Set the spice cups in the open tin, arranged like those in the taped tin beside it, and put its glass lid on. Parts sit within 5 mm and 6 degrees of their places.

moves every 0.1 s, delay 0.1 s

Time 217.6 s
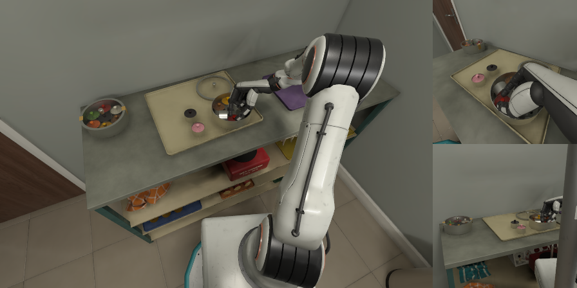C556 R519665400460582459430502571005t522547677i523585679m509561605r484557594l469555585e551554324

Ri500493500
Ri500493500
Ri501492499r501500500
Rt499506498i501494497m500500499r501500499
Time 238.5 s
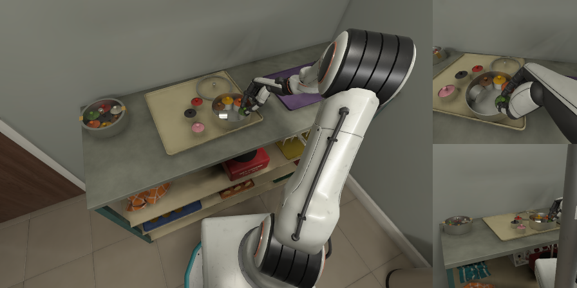C556 R531664411447582480467502594008t522546677i522586679m509563592r486559583l468558575e554549317

R483476494504491495500m500496506r500500505l501499504
R474481492506487492500t499496500i499503500m500497507r500500505l500501504
R472490491506485491500m500499506l500500502
R472496491506485491500t500496500i499504499m500500503r500500503l500500502
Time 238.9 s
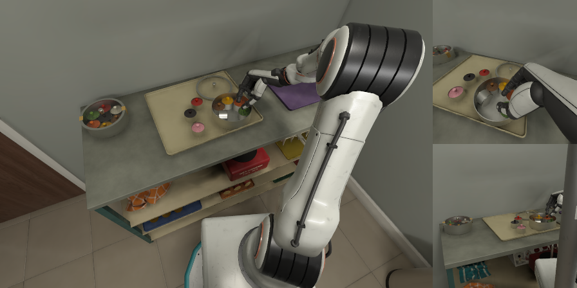C556 R524654409457588478454499589010t521544677i522590679m509560600r486559589l469558580e548543311

R473499491506485492500t500497500m500500503r500500503l500500502
R472499490506485492500t500497500i500503500m499501503l501500502
R470500489506485492500r500499502
R472503489505488493500m500501502l501499501
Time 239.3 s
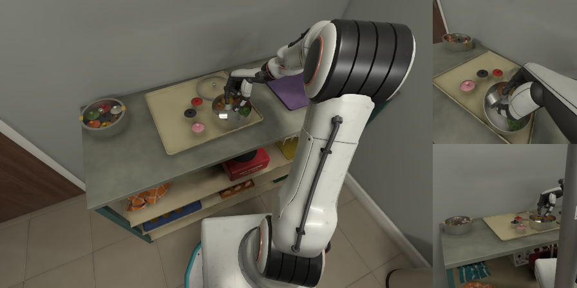C556 R512654405474594479435499576016t521540677i522593678m509560604r486559592l469557583e541541309

R475508491504492496500m500501502r500499501
R484508494502496498500l500499501
R493504496
Rl501499501
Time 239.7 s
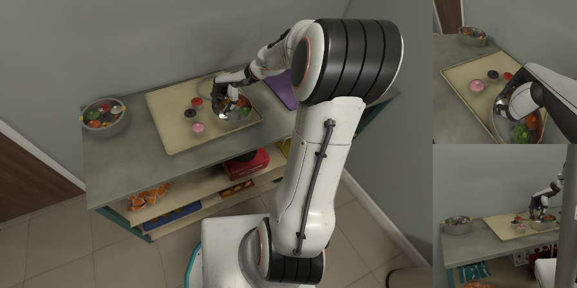C556 R504658402483597481427501568017t521539677i522594678m509561605r486557593l469556584e538540308

hold
hold
R501500498
R501502497
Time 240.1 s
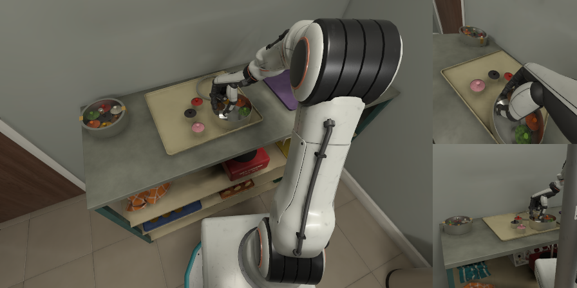C556 R504657402483597481427500568017t521539677i522594678m509561605r486557594l470555584e538540308

R501503497
R501504498
R501505498
R500505499
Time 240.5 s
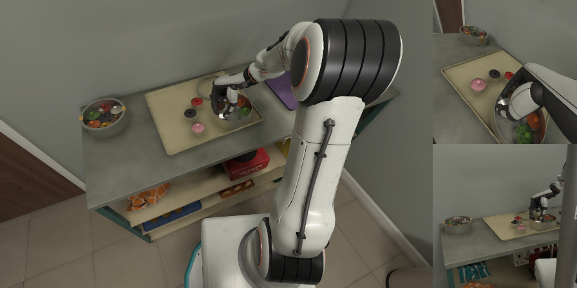C556 R504659401483597481427500568017t521539677i522594678m509561605r486557594l470555584e538541308

R500505499
R500505499
R501505499
R500504499
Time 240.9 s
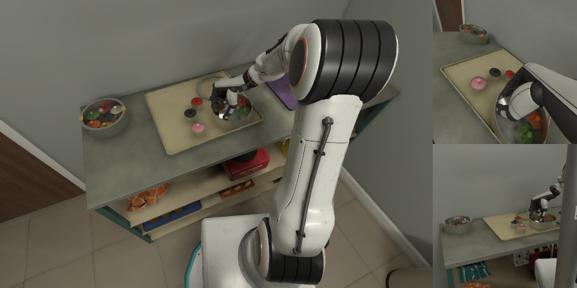C556 R504662401483597481427500568017t521539677i522594678m509561605r486557594l470555584e538541309

R500505498i499500500
R500505498
hold
hold
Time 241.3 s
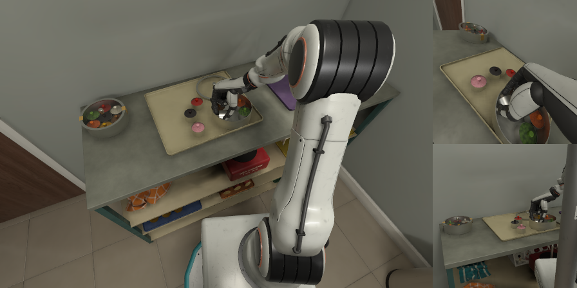C556 R504664401483597481427500568017t521539677i521594678m509561605r486557594l470555584e539542311

Ri501500500m499500500
R500500499t501500500
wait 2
R501499498
R504496498
R508494498i500500499m499500500
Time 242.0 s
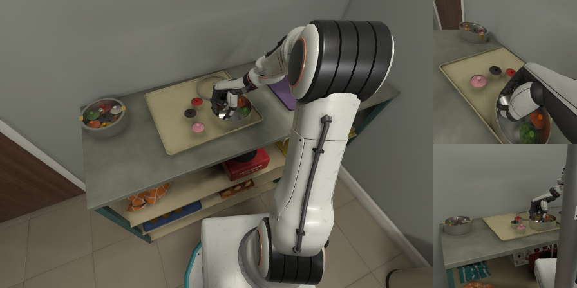C556 R504664401483597481427500568017t521539677i522593678m508561605r486557594l470555584e539542311

R509493499
R510494499i501500500
R510494499m499500500
R510494499499500501500
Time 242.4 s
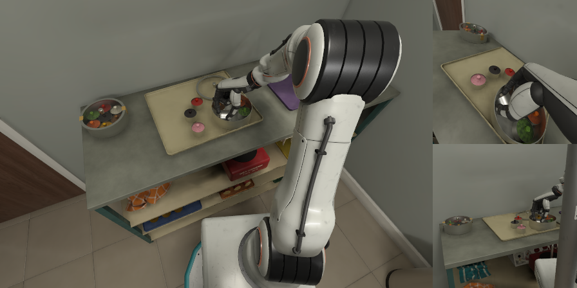C556 R508662401482597481427500568017t522539677i523593678m507562606r486557594l470555584e540541309

R510495499498500502500m499500500
R511497500497500502500t500502500
R510498500497500502500t500501500i500501500m499500499
R509499500497499503500m499500498r500500499l500500499
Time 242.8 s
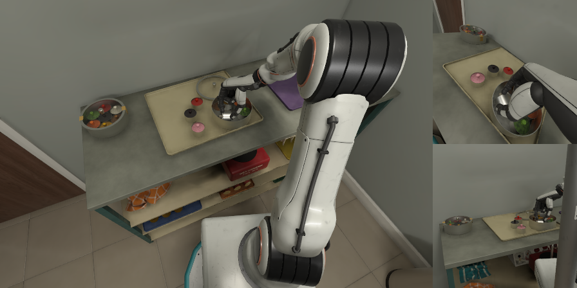C556 R512660401480596478427500568016t522540677i524593678m507562606r486557594l470555584e542542310

R508499500497500503500i501500500r500500498
R507500501497500503500m499500498l500501498
R507501500497500502500
R508500501497500502500t500501500
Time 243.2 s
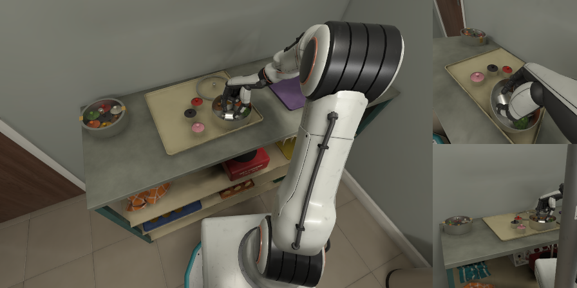C556 R515660401476594474427500568016t522540677i525593678m506562604r486557592l470556583e544544313

R508500500498500503500
R508501501498500503500
R509501501497500503500
R509502501497500502500i501500500m499500500
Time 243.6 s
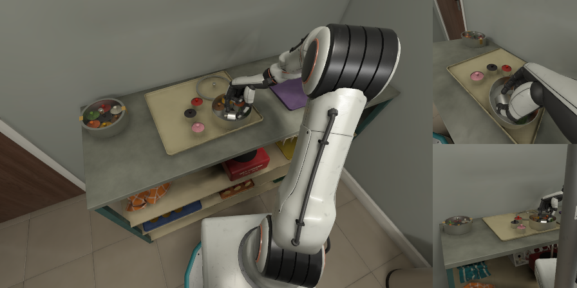C556 R519661402472591470427500568015t522541677i525593678m506562603r486557592l470556582e547547317

R509503501497500502500
R509503500497500503500
R510505500497500503500
R511506500497500502500
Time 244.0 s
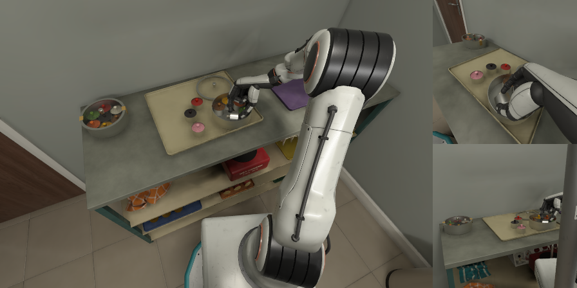C556 R522661402468588466427499568016t522541677i527595678m505562603r486557592l470556582e550550321

R511508499497500502500
R510508499497500501500
R509502498497500500500t499499500i497494499
R506494498498501499500
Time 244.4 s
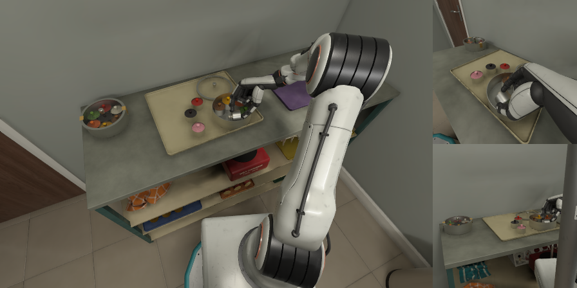C556 R525662403464586463426498567017t522543676i528601679m505562603r486557592l470556582e553554324

R501488501498503499500
R495485506498504499500
R490490511498506501500
R486496513497508502500
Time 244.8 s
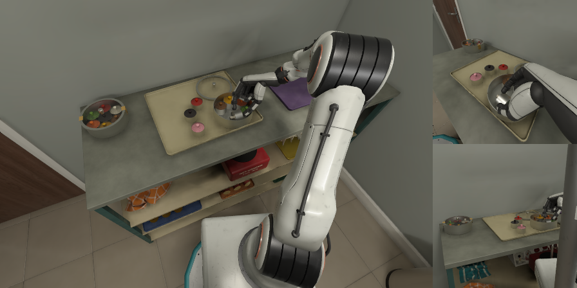C556 R524657405462584462429500571016t521542676i526596678m505561602r486557592l470556582e552552323

R487499512497508502500t500501500i499499499m500501503r500500502l500499502
R489498510498506501500t500503500i499494499
R494499505i500491500m500501503
R497499501t500503500
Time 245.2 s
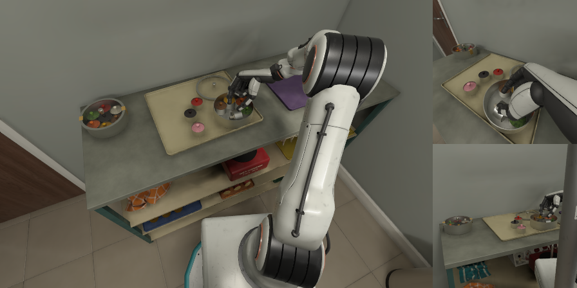C556 R519657410457582462436502577013t521543676i526595678m505561604r486557593l470555584e550553324

Rt500503500i500496500m499501502
Rt500502500i500501499m499500500r500500499
Ri501498500m499500501r499500500
Rt500499500i501499500m499500500
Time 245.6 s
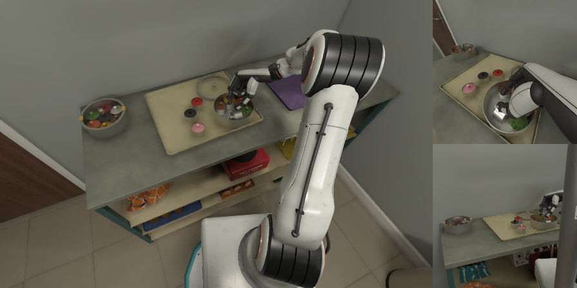C556 R519657410457582462436502577007t521546676i527588678m504562605r486557593l469555584e550553324

Rm499500499r500500499l501501499
R500498499t500501500i501499500m499500500r500500501l501500500
R500491499t500501500i500501500m498500500r501500500
R500483499i500501500m498500499r500500499l500500499
R500479499i500501500
R500480499i501501500m499500498r500500498
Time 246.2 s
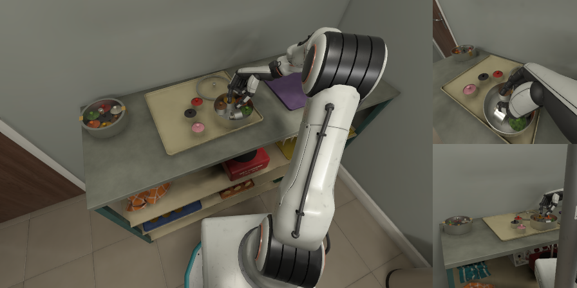C556 R519654410457582463437502577006t521547676i529587678m503562605r486557593l470555584e550552322

R500487499m499500498
hold
Rm499500499
hold
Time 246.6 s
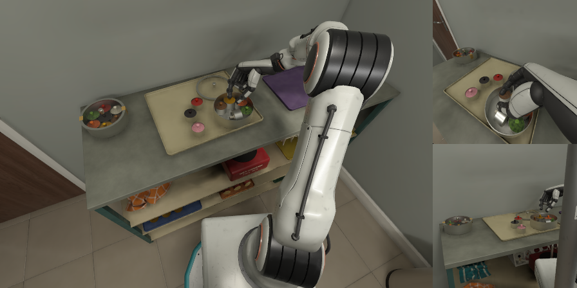C556 R519648410457582463437502577007t521547676i530587678m502562603r486557592l470556583e549550320

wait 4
Ri501501500m498500499
Rt500494502i503507502m498500504
Rt500477504i504524505m498504529
Rt500456502i509543503m499529558r499499501
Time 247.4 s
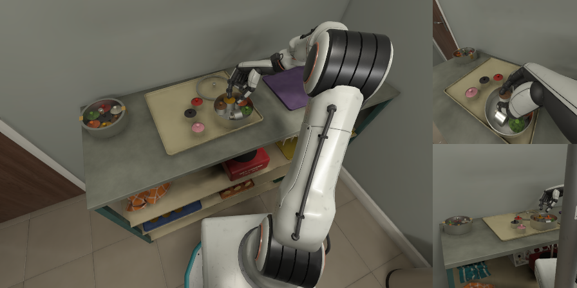C556 R519648410457582462436502577013t521543678i533593679m501561606r486558592l470556583e549550321

Rt500451497i510545497m502571565r499500501l501500501
Rt501466496i505521497m499574541r499500502l501500502
Rt501483497i500517496m497548513
Rt500491498i497509497m501521500l500500501
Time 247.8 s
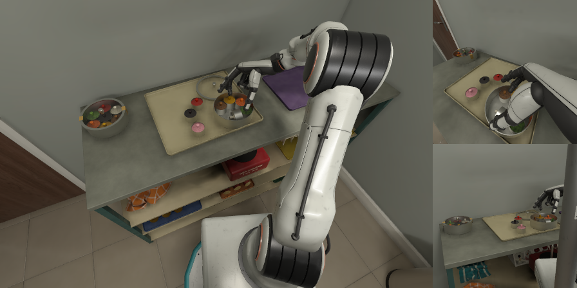C556 R519648410457582462436502577124t522490677i542639680m504632678r485557593l470556584e549550321

Ri496508498m501512500
Rm503508500
Ri497501500
Rm502501500
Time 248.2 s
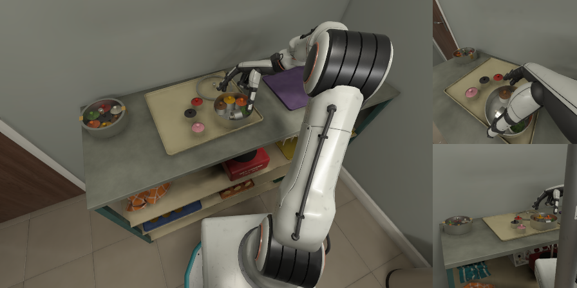C556 R519648410457582462436502577136t521484675i538649677m505649678r485557594l469555585e549550321

Ri496500500m501491500
Ri493500500m499454491
Ri492500500m500423461
Ri492500499m501432437
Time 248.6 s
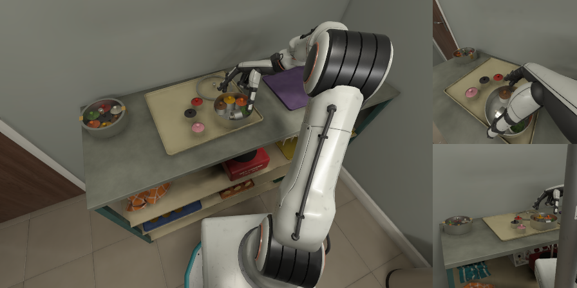C556 R519648410457582462436502577127t521484675i531649677m507614673r485557594l469555585e549550321

Ri497499500m497465447
Ri498506498m500489469
Ri498505498
Ri495503498m501500494
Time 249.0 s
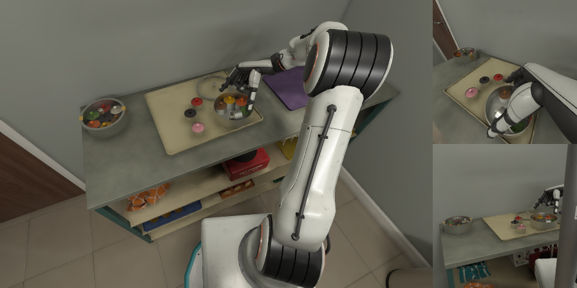C556 R519648410457582462436502577098t521484675i527645678m507562611r485557594l469555585e549550321

R499499500t500503501i495498500
R495497505503501501500t500508502i497492502m501500499
R490496512507502501500t500511501i499487501
R486495517510502500500t500511501i500485501
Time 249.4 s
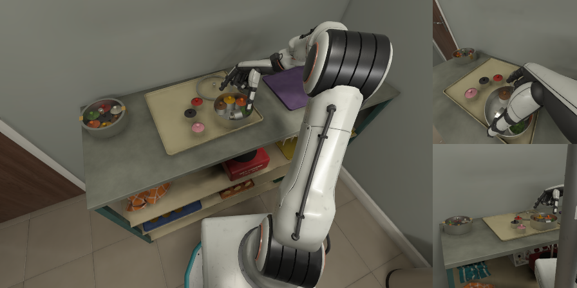C556 R518648411456582464437500578095t522487676i522645677m508562605r485557594l469555585e549550321

R483494520512503500500t500511500i500489500
R481493523513504500500t500511500i500489500
R480491526515505499500t500510500i500489500
R480490528516506498500t500510500i500489500
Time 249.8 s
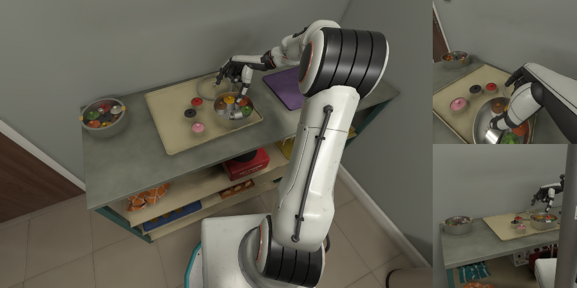C556 R509646423455588483441485579067t522505677i522624678m508562606r485557594l469555585e545548319

R482490527516506497500t500510500i500488500
R484491526516507496500t500509500i500489500
R486491525515508495500t500509500i500488500
R489492522514508494500t500509500i500488500
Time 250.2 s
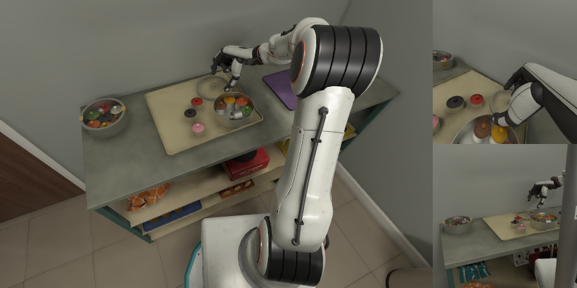C556 R502642436460591507447470579048t522517677i522609678m508562606r485557594l469555585e540546317

R492493519513508493500t499510500i499488500
R495494516511508492500t499510500i499487500
R496495513510508491500t500511500i500487500
R499497509508508491500t500512500i500493500
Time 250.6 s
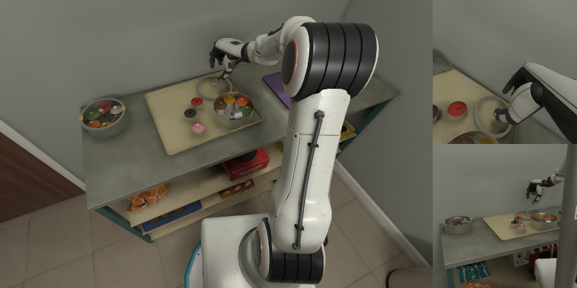C556 R499640446472592526452463579028t521529677i521594679m509562606r485557594l469555585e536544313

R500498507507508490500t500512500i500494500
R502500503505508489500t500512500i500497500
R504502500503508489500t501501499i501496499m500500499r500500499l501500499
R505503495502507488500t500502499i500499499m500501500r500499500l501500500
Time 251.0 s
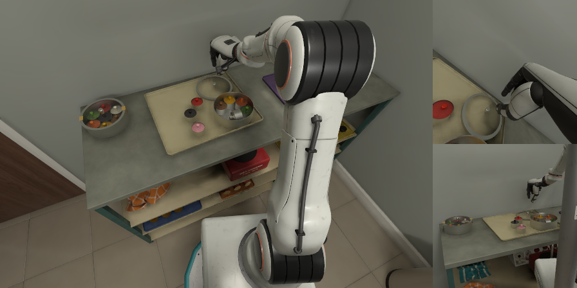C556 R500640449487593536455463581011t521542677i522587679m509562606r485557594l469555585e533542311

R505505492500507488500t500503500m500501500r500499500
R506506488499507487500t500505500m500500501r500500501
R506507485498506488500m500499500r500501500
R505507485497504490500
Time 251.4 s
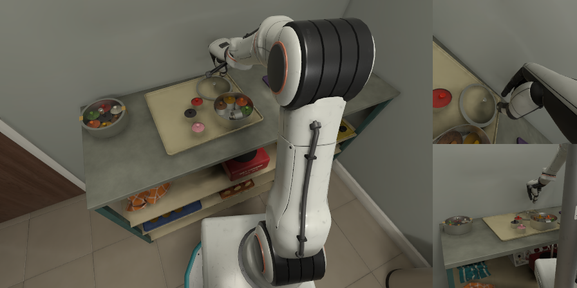C556 R504643445510593536458472586006t522547677i522585678m509562606r485557594l470555585e530540306

R504506487497503492500
R503506487496502494500
R504506486496502494500
R505508480494502492500
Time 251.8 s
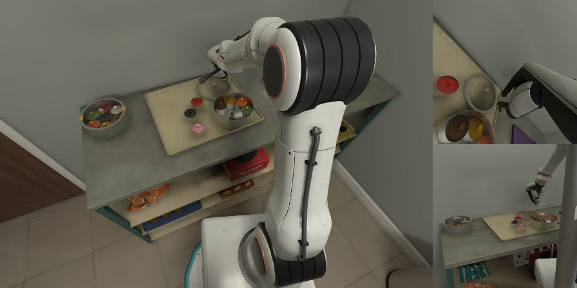C556 R507646440522593531459480589005t522547676i522585678m509562606r485557594l470555585e528539304

R504511472492503489500
R504512466490503488500
R504513462488502488500
R504512460487502489500
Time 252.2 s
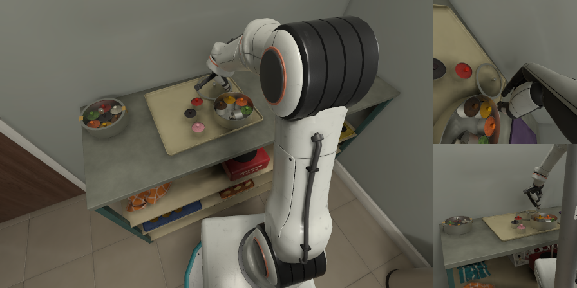C556 R509651427538591518461498592005t522547676i522585678m509562606r485557594l470555585e526537300

R503510461487501491500
R501508464487500492500
R501507467489500493500
R500505473491500495500
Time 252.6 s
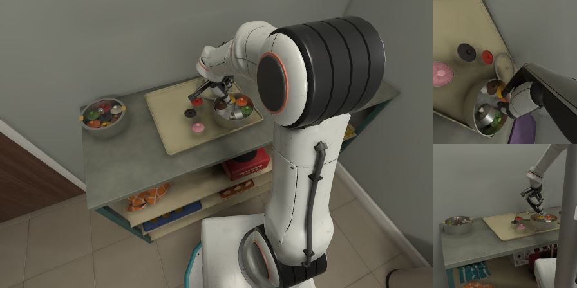C556 R511655410550587502462519591005t522547676i522585678m509562606r485557594l470555585e525536296

R500503478492500497500
R500501487495500498500
R501500495
hold
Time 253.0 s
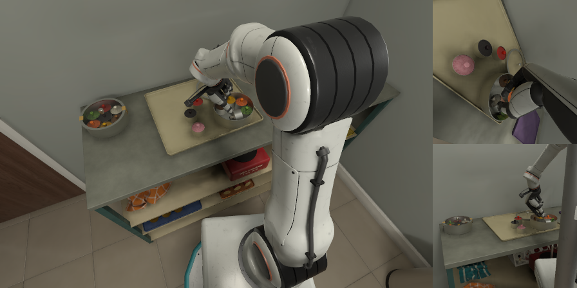C556 R511656402554584495463529588005t522547676i522585678m509562606r485557594l470555585e525535295

hold
hold
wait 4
R503505500500501500500
R505511500
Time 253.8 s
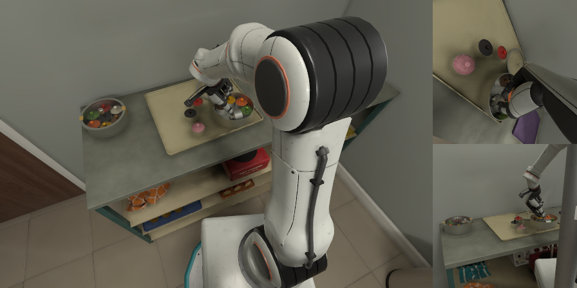C556 R511656402554584495463529588005t522547676i522585678m509562606r485557594l470555585e525535295

R505513500500501500500
R503512500500502500500
R502513500
R502514500500501500500
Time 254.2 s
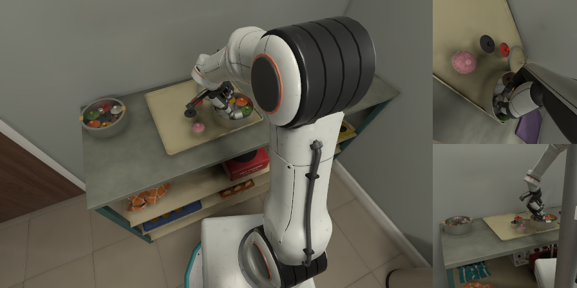C556 R512662402554584493465530589005t522547676i522585678m509562606r485557594l470555585e524537298

R502513500
R502512500
R504511500
R504508501
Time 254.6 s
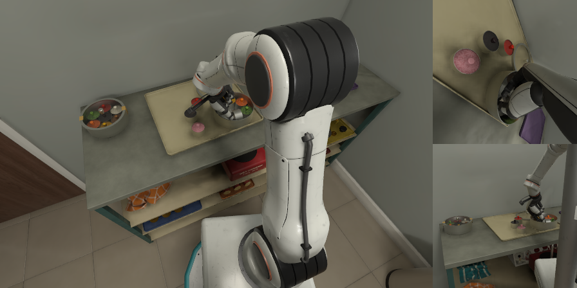C556 R513668402554584492466530589005t522547676i522585678m509562606r485557594l470555585e523538302

R502504500
hold
hold
Rt501501501i500499501
Rt501504500i501497500
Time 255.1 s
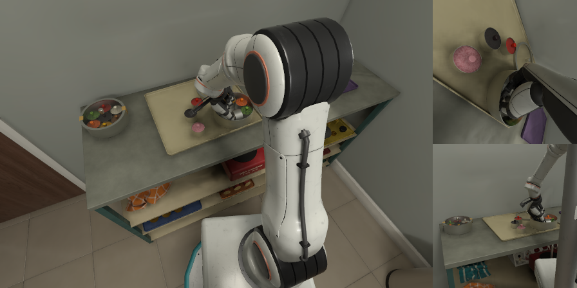C556 R514670403554584492466530589004t520548676i522585678m509562606r485557594l470555585e522539303

R501500499t501505500i501495500
Rt501505500i501495500
Rt501502499i500498499
R501499499t501507497i500494497m500500497r501500497l501500498
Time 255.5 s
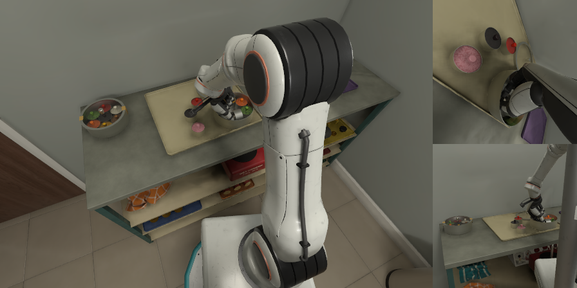C556 R514670403554584492466530589000t521551677i523582679m509562606r485557594l470555585e522539303

Rt502513495i502488495m500499495r501500496l501500496
Rt502514496i502487496m500500495r500500496
Ri502487496m500500495r500500496l501501496
Rm500500495r500500496l501501496
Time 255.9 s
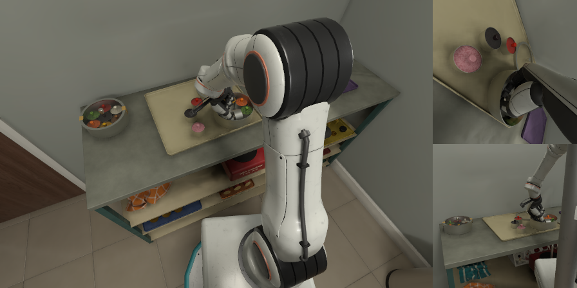C556 R514671402554584493466530589000t521552676i523581678m509562600r486557590l470556581e522539303

Rm500500496r500501496
Rm500500496r500501496l500501497
Rm500500496r500501496l500501497
R501498499m500500496r500501496l500501497
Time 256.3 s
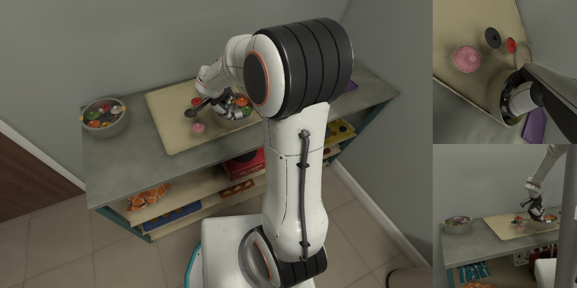C556 R514671402554584493466530589000t521552676i523581678m509562595r486558585l470557576e522539303

R501492499m500500496r499501497l500501497
R501485499
R501478499m500501497r499502498l500501498
R501473499
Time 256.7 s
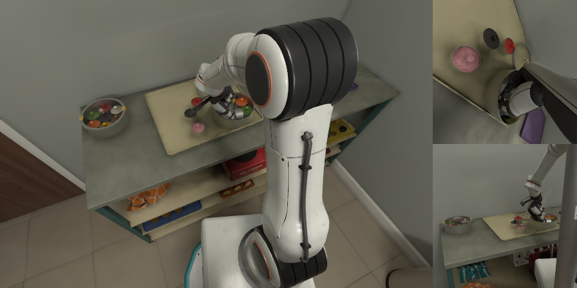C556 R514667402554584493466530589000t521552676i523581678m509562591r486559581l469559573e524538300

R500470499
R500470499
R501472499
R501475499
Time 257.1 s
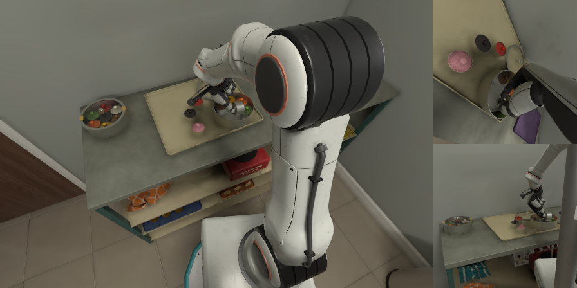C556 R514654402554584493466529589000t521552676i523581678m509563589r485560580l469559572e526535294

R501485499
hold
hold
R501499500
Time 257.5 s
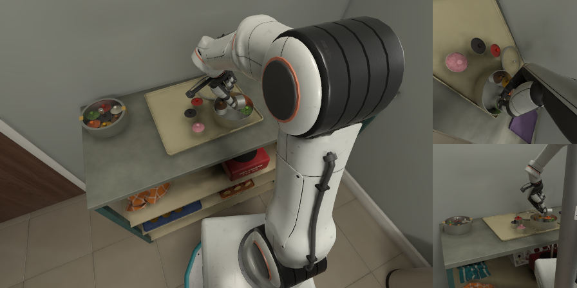C556 R514649402554584493466529589000t521552676i523581678m509563589r485560580l469559572e526534293

R500498499
R497498498499501503500
R493496496499502506500
R490494495498502508500
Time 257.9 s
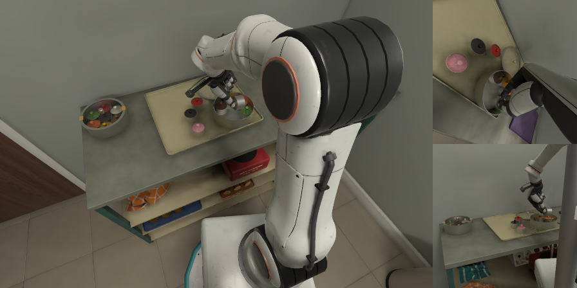C556 R513649402551586491466529589000t521552676i523581678m509563589r485560580l469559572e527534293

R487493494498502509500
R483491495498502511500
R480490495497502513500
R479488496497502514500
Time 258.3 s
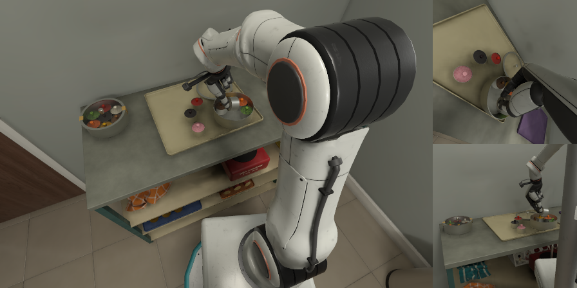C556 R505646400538592487465527590000t521552676i523581678m509563589r485560580l469559572e528533291

R478487497498502515500
R476485498499502516500
R477485499499502515500
R477485501499502515500
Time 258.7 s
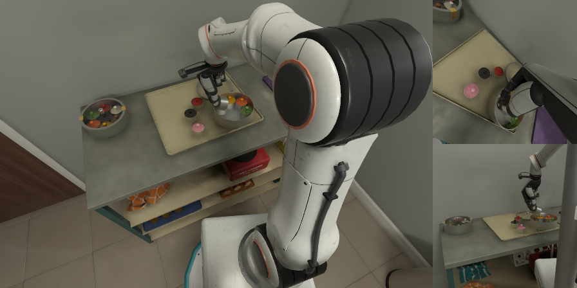C556 R493641399517597484462521590000t521552676i523581678m509563589r485560580l469559572e529533289

R477486502499502515500
R477486503499502515500
R478486504499502515500
R478486506499502516500
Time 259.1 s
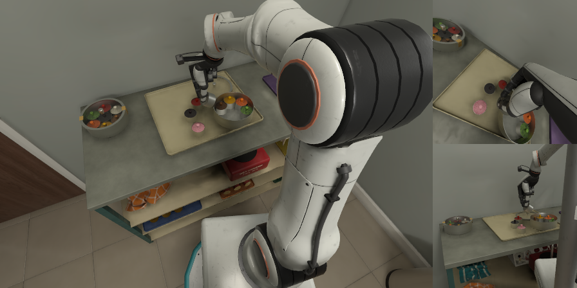C556 R482635400495598482460515591000t521552676i523581678m509563589r485560580l469559572e530533289

R479487507500502515500
R481489509500503515500t501513496m500501500r500501499
R482490510500503515500
R484492511499503514500
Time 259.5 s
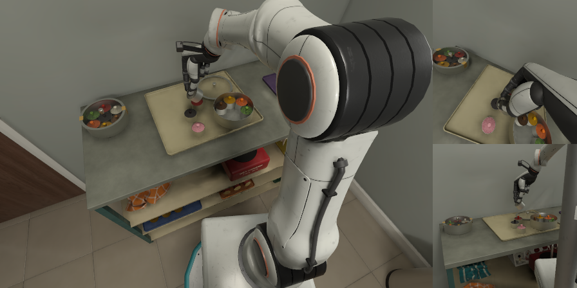C556 R471630404474595482461507592000t521552676i523581678m509564589r486560580l469559572e530534292

R485493513499504514500
R486495514500505514500
R488497515500505513500
R490500517499506513500
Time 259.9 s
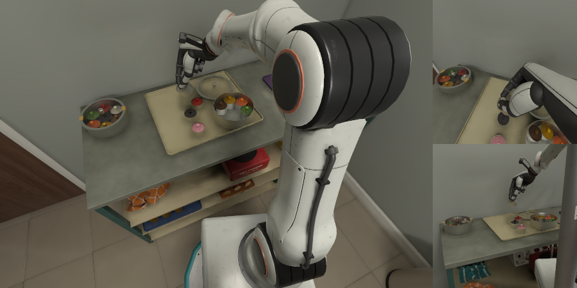C556 R463627410454587483466501594000t520552676i523581678m509564589r486561579l469559572e529536297

R493503519499507513500
R495506520499507512500
R497508521499508512500
R499511522499509511500
